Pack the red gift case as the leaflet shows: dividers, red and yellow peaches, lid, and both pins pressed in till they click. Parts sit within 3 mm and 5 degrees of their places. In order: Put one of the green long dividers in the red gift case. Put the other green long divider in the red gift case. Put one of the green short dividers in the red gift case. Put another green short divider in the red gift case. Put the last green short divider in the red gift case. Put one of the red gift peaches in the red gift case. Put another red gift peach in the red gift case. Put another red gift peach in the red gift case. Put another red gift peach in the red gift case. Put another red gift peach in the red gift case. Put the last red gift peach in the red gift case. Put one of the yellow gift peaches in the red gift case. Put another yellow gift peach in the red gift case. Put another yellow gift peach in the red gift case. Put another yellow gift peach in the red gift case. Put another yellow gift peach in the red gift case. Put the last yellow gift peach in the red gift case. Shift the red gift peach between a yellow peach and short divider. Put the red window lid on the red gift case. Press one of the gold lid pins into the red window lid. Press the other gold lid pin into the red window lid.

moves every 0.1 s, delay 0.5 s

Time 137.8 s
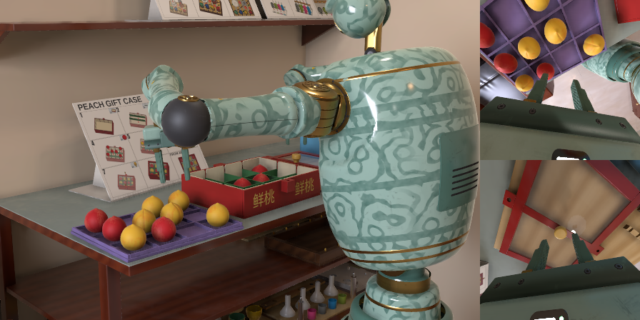C513 R544610785500600500600500498046e608544753 L460597610511599499599489502046e473550542

L485525482
L486522483
L491515488
L496507494
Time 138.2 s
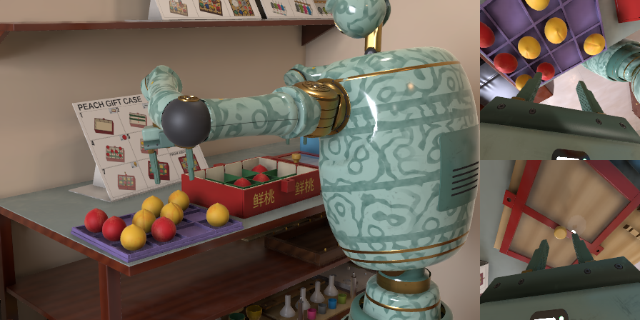C513 R544610785500600500600500498046e608544753 L459597610512599499599488502068e474550542

hold
hold
hold
L500508500
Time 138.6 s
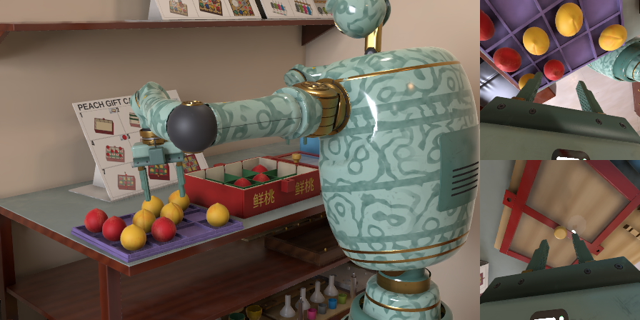C513 R544610785500600500600500498046e608544753 L454606603512599499599488502068e477552538

L500518500
L501524499
L501524499
L501520499501500501500
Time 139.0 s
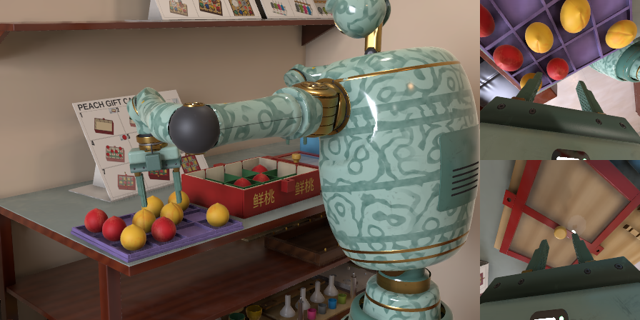C513 R544610785500600500600500498046e608544753 L453608602512599499599488502068e477552537

L500515500
L500509500
L500504500
hold
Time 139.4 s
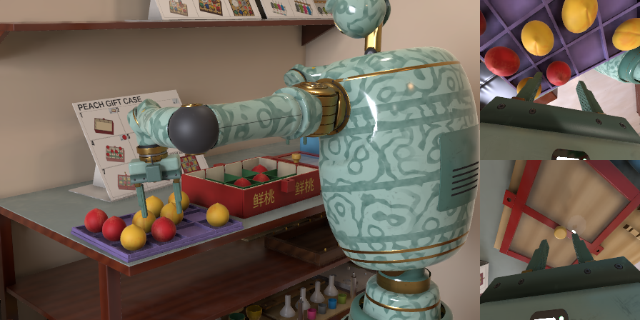C513 R544610785500600500600500498046e608544753 L453614602512599499599488502068e477553538

hold
L500499500500500500478
hold
hold
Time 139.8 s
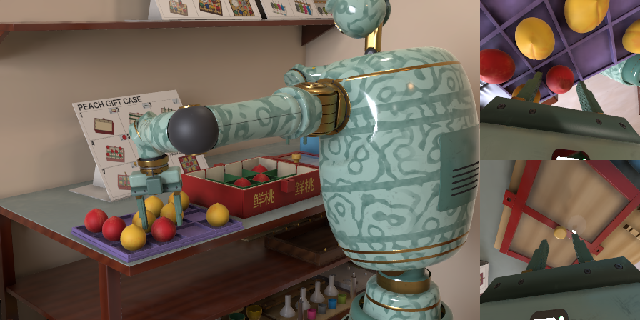C513 R544610785500600500600500498046e608544753 L453622602512599499599489502068e477553538

hold
hold
hold
L500492500
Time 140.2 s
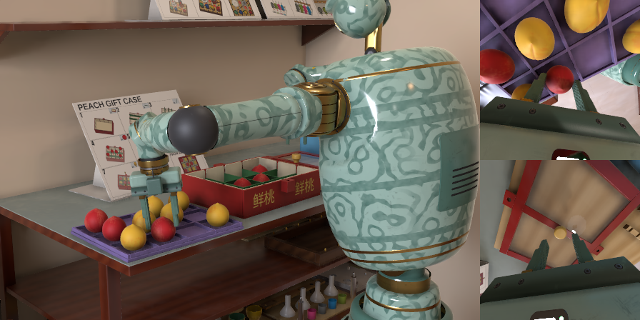C513 R544610785500600500600500498046e608544753 L453622602511599499599489502051e477553538

L500482500
L501467500
L502456501
L507451506
L513455514
L523470526
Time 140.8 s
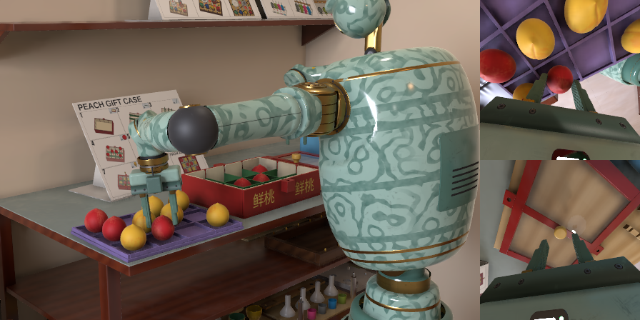C513 R544610785500600500600500498046e608544753 L453620602512599499599488502048e477553538

L531485536
L536496541
L536500542e477490535
L537502542500500499500e478487539
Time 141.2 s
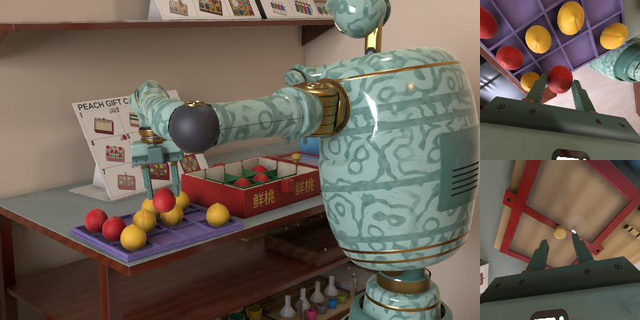C513 R544610785500600500600500498046e608544753 L455602604511599500599489502048e477552537

L536501542
L537501542
L537502542
L537502542
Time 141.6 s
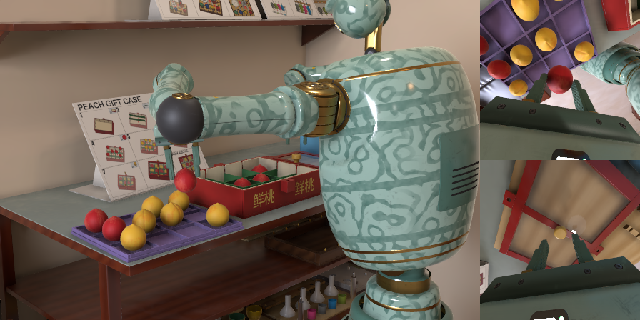C513 R544610785500600500600500498046e608544753 L467597619511599499599489502048e470549546

L536501542
L536501542
L537502543
L537502542
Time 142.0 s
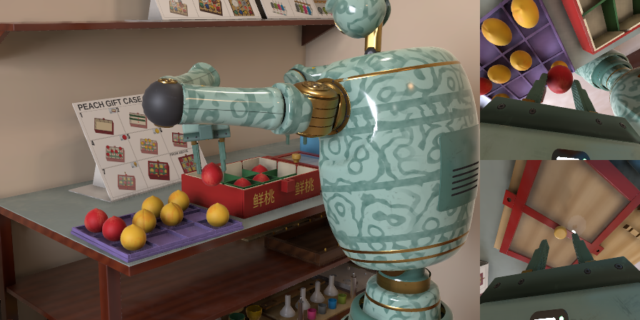C513 R544610785500600500600500498046e608544753 L481597636511599499599489502048e461545564

L537501542
L537501543
L536502543
L536502543
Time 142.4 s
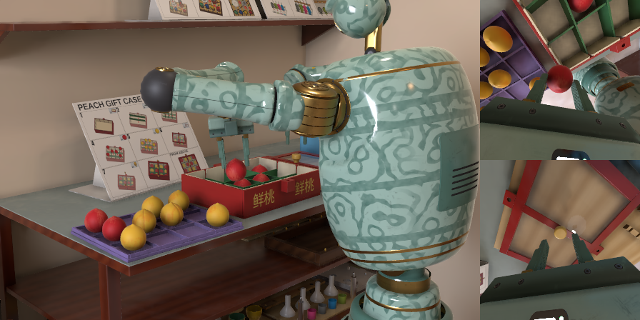C513 R544610785500600500600500498046e608544753 L495598654511599499599489502047e457541587

L536501542
L537501542
L537501543
L536502542
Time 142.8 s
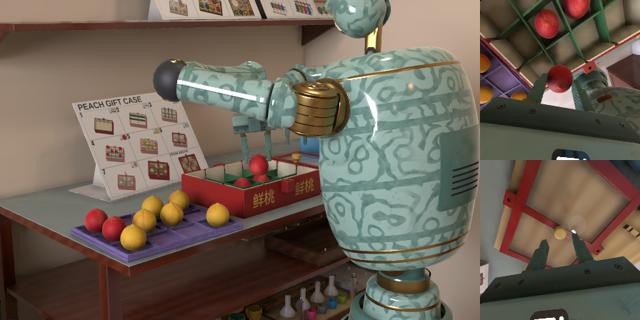C513 R544610785500600500600500498046e608544753 L510599672511599499599489502047e460539612

L533502539
L526501530
L518500520
L508500510
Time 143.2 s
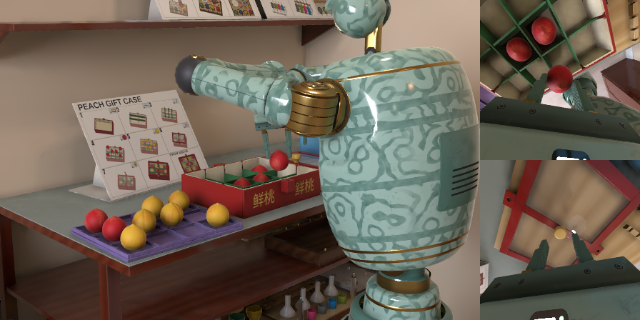C513 R544610785500600500600500498046e608544753 L525600689511599499599489502047e470538633

hold
hold
hold
L501504500
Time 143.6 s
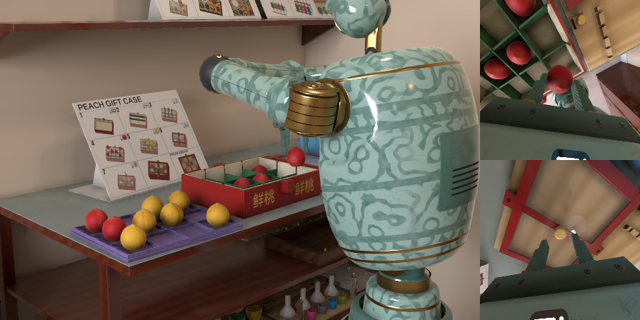C513 R544610785500600500600500498046e608544753 L536601704511599499599489502047e483538648

L501511500
L501518500
L501522500
L500524500
L500524500
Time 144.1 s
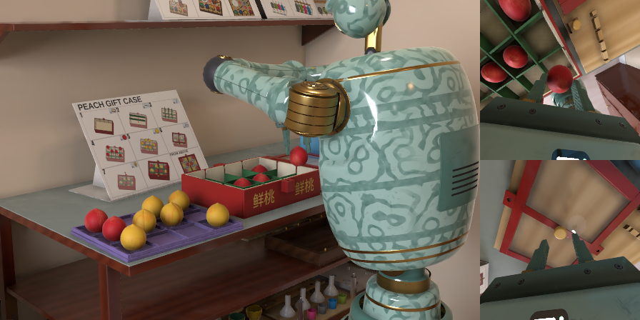C513 R544610785500600500600500498046e608544753 L537601705511599500599489502047e485539650

L500523500
L500521499
L501516499
L501510500
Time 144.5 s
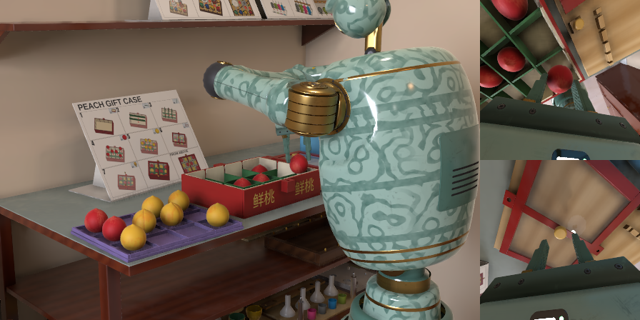C513 R544610785500600500600500498046e608544753 L538607706511599500599489502047e485543651

L500506500
L500504499
L500502499
hold
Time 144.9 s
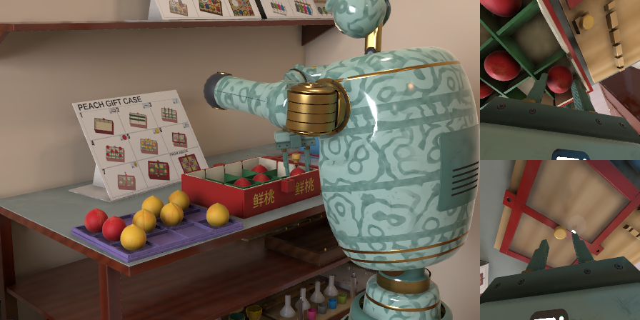C513 R544610785500600500600500498046e608544753 L538618706511599500599489502047e486550652

hold
L500500499
L501499500500500500507
hold
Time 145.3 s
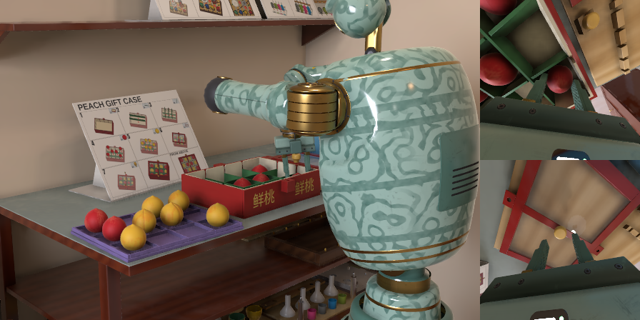C513 R544610785500600500600500498046e608544753 L538621706511599500599489502047e486552652

hold
L500499499
L500498499
L501491498
L503482498
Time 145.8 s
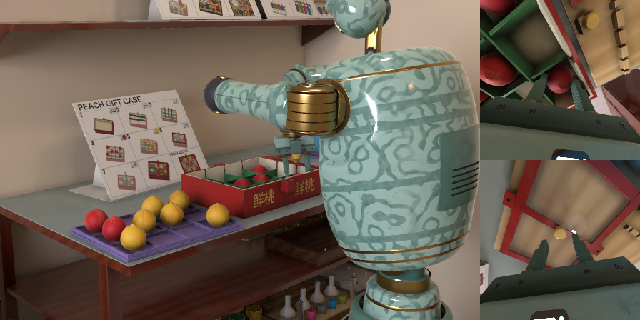C513 R544610785500600500600500498046e608544753 L538621706511599500599489502054e486552652

L503469498
L499459498500500500514
L489459491500500501500
L477465483500500502500
L465481475499500502500
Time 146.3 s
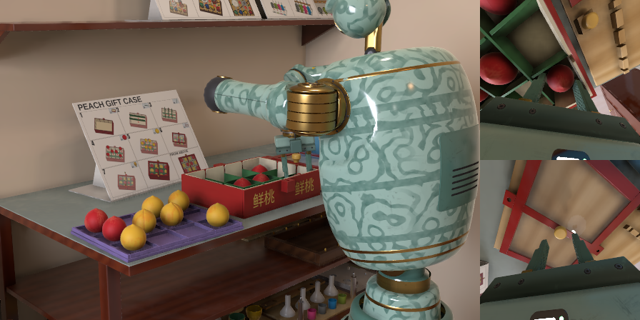C513 R544610785500600500600500498046e608544753 L538620706511599500599489502054e486551652

L456494470499500503500e468496465
L452502467e467503461
L452504467499500503500e469503458
L453504467499500503500e473504458
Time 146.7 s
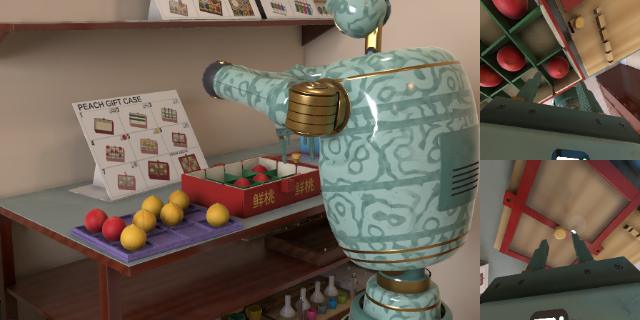C513 R544610785500600500600500498046e608544753 L537605704511599500599489502068e484541650

L453504467499500503500
L452504467499500503500
L452504467
L452504467499500503500
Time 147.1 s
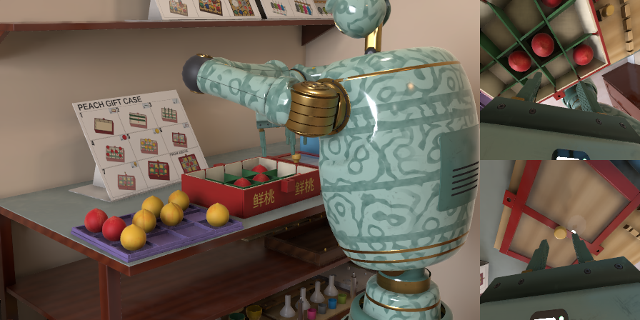C513 R544610785500600500600500498046e608544753 L520600693508600501600492502068e472538636

L453504467499500503500
L452504467500500503500
L452504466500500503500
L451504466499500503500
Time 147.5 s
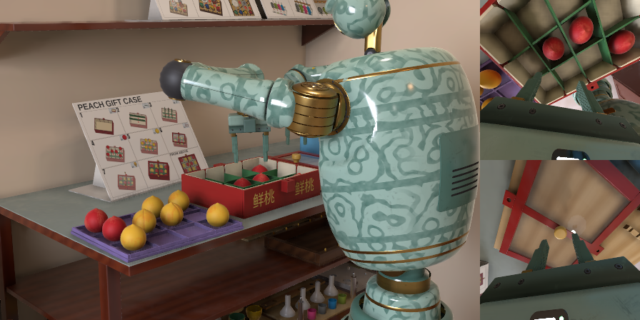C513 R544610785500600500600500498046e608544753 L503602681505600500600495503068e462539617

L451504467499500503500
L452504467499500503500
L452503467500500503500
L452503467500500503500
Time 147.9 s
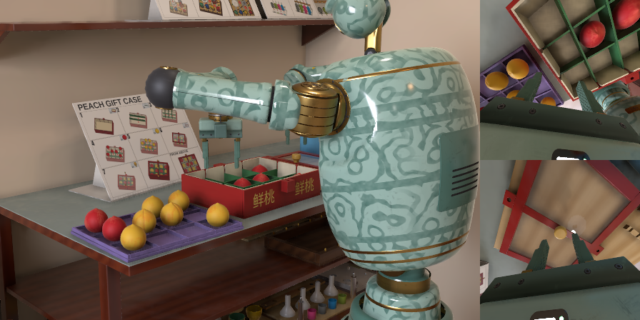C513 R544610785500600500600500498046e608544753 L482603666501600500600499502068e457542598

L452503467499500503500
L453503468499500504500
L452503468500500504500
L452503468500500503500
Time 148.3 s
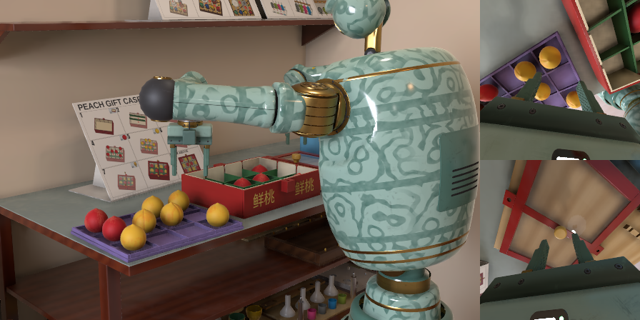C513 R544610785500600500600500498046e608544753 L464604654498600500600502502068e457546580

L452503467500500503500
L454503468500500503500
L456502470500500504500
L467502477
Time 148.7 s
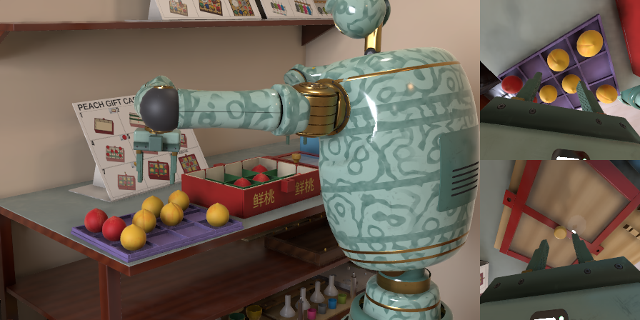C513 R544610785500600500600500498046e608544753 L442606638494600499600506502068e460549568

L477501485
L489501492
hold
L500499500
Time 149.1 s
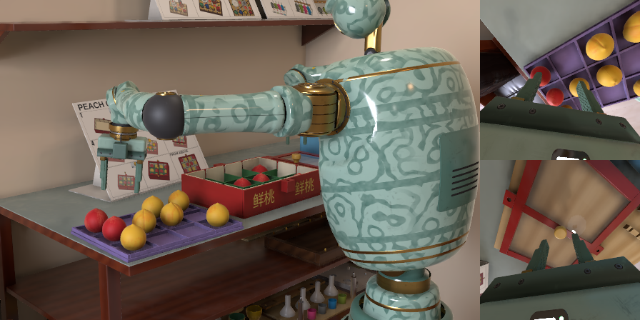C513 R544610785500600500600500498046e608544753 L422607624491600499600509502068e462551561

hold
L500501500
L500509499
L500517499
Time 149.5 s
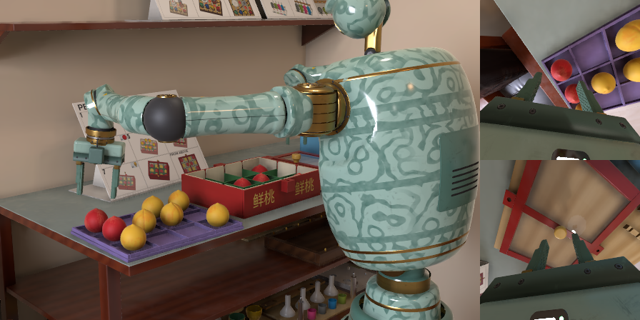C513 R544610785500600500600500498046e608544753 L412608617489599499599511502068e462552560

L500523499
L500524500500500501500
L501520500e500502501
L501515500
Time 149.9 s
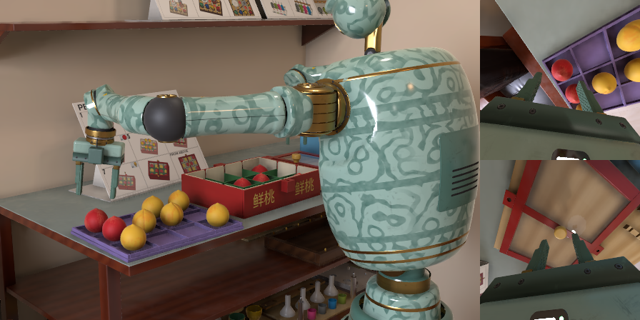C513 R544610785500600500600500498046e608544753 L412608617488599499599512502068e462552560

L500508499
L500504499
hold
L501499500
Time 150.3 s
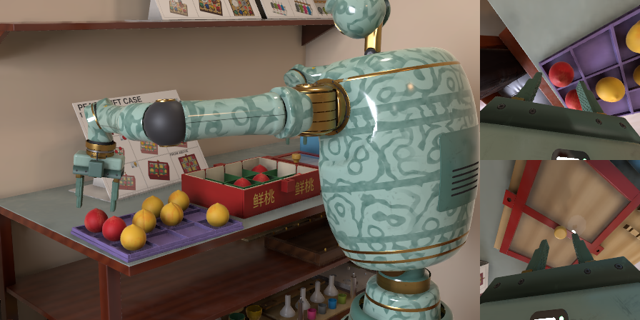C513 R544610785500600500600500498046e608544753 L412617617488599499599512502068e462554561

L501499500500500500477
hold
hold
hold
